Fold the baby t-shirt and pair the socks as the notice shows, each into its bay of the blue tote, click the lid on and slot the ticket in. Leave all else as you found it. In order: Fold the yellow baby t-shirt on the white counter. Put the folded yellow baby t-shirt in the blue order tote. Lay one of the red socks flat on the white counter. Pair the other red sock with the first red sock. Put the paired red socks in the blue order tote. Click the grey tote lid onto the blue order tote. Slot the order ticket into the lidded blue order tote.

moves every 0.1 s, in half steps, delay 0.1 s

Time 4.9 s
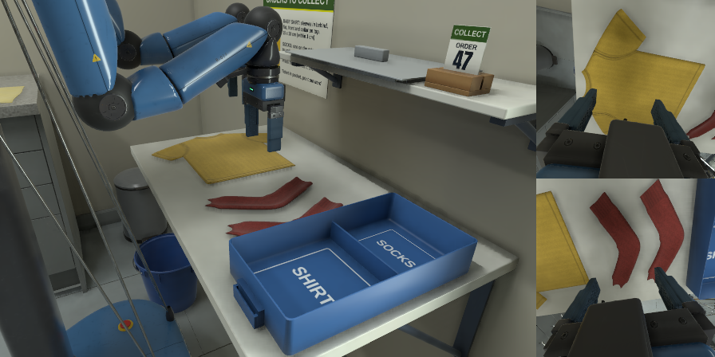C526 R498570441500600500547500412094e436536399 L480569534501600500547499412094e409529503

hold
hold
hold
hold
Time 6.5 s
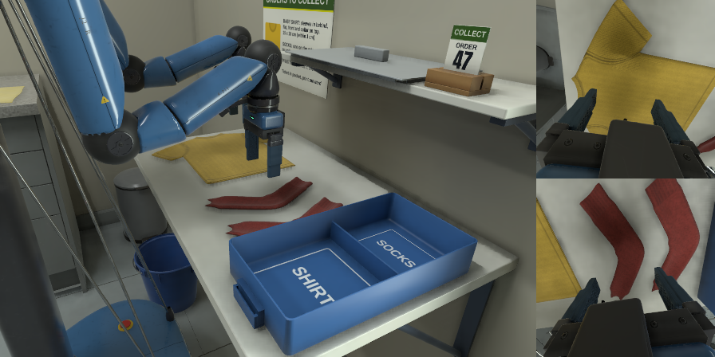C526 R499584441500600500547500412094e436551399 L480584535501600500547499412094e409545503

hold
R493500505500504500497 L489500495500506500500
R487500512500508500494 L479500492500514500494
R483500514500510500500 L471500489500518500500
R481500514500512500490 L466500488500520500491
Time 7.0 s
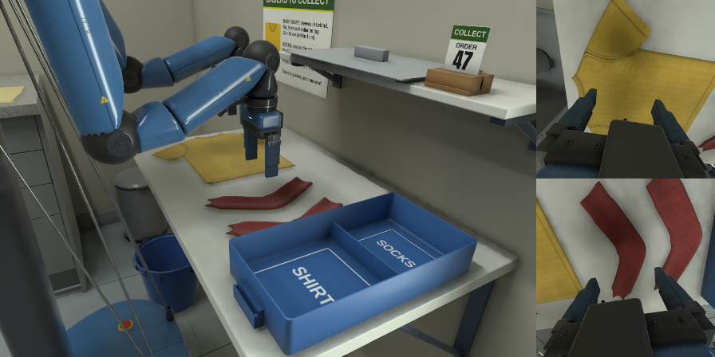C526 R497585443500600500544500410094e435551399 L478584534501600500542499409094e407545502

R480500514500512500500 L466500488500522500500
R480500516500512500496 L466502488500524500495
R480502518500514500500 L462502486500524502500
R478502519500516500495 L460502484500526502496
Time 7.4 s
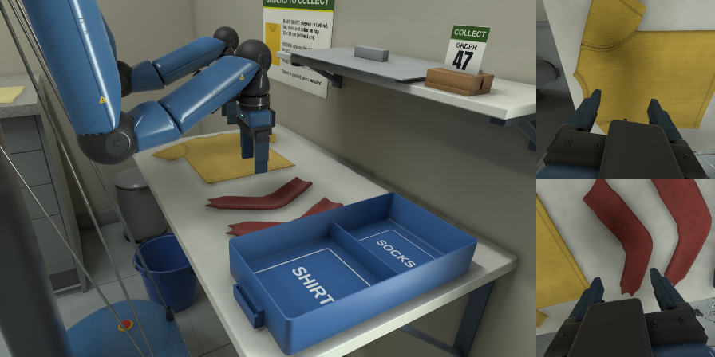C526 R493585446500600500536500407080e434551399 L470585531501600500527500404080e400548499

R476502519500516500500 L460502484500528500500
R476502519502516500495 L460502484500528500495
R476502519502516500500 L458502483500528500500
R476502519500518502495 L458504483500530500495
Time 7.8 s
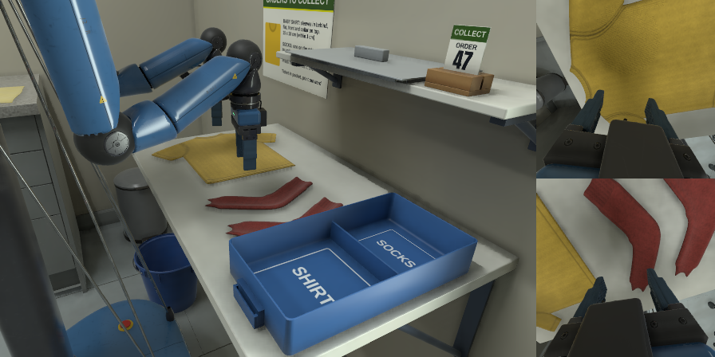C526 R488585450500600500524500403070e432551398 L462585528501600500506500400071e392550496

R474504521500518502500 L460504482500530502500
R474504521500518500494 L460504484500530502496
R474504519500518500500 L460506482500530500500
R476504519500518500495 L460506482500532500495
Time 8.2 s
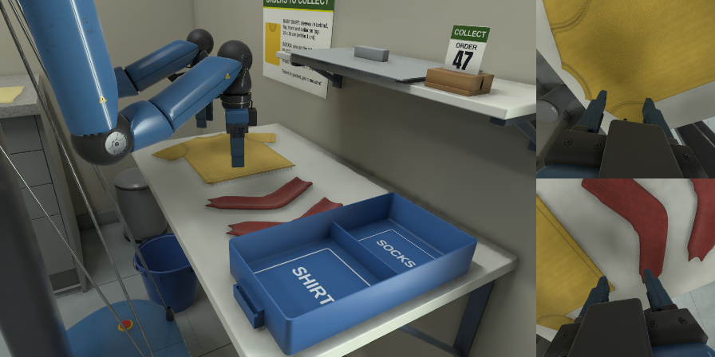C526 R483586455500600500511500401059e432552398 L453586524500600500483500401062e383551492

R476504519500518500500 L460506482500534502500
R476506519500518500495 L462508484500534502496
R476508519502518500500 L464510484500534500500
R478510519502518500495 L464512484500534500496
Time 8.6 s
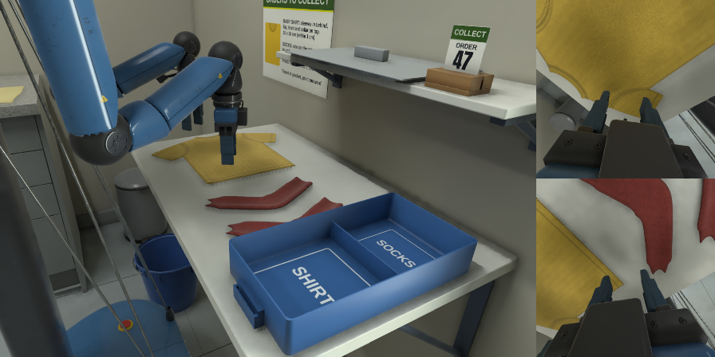C526 R477587459500600499497499400049e431552399 L444587521500600500459500409053e375552488

R478510517500518502500 L466516484498534500500
R478510515500516502496 L466518486498532500496
R480512514500516500500 L468518488500530500500
R480512514500516500496 L470518487500530500496
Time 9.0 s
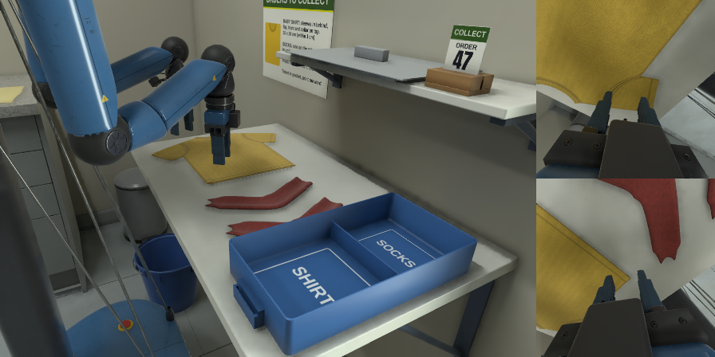C526 R473589463500600500483500401040e430552398 L436591517500600500437500422045e366551483

R481512514500516500500 L474518487500530500500
R483512512500514500497 L474516487500528500497
R485510512502514500500 L477516489500524500500
R485510512502512500497 L479516490500522500500
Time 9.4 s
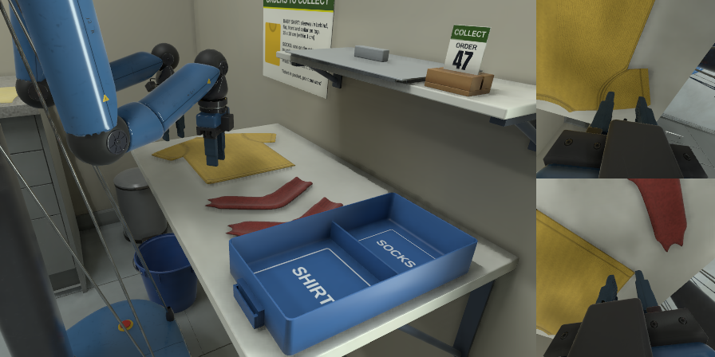C526 R469592466500600499472499404033e430552399 L430595514500600500421500439038e359550480

R487510510500510500500 L481516490500522500500
R489508507500510500500 L483512492500518500500
R493504505 L491506495500510500500
L498502498500504500497
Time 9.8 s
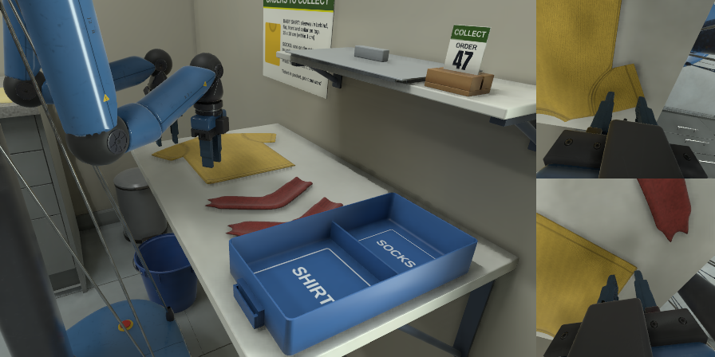C526 R466594468500600500463500407030e430552399 L426598512500600500412500452038e354549478

L500500500500500500497
L500500500500498500497
hold
hold
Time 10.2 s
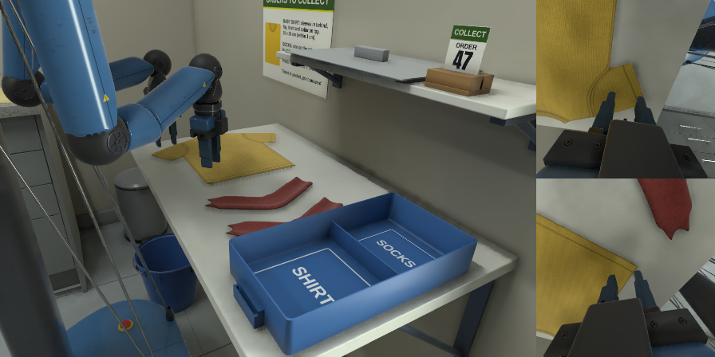C526 R465595468500600500463500407030e430552398 L426598512500600500412500453035e354548477

hold
L498504500
L496510500
L496514500
L496516500500502502500
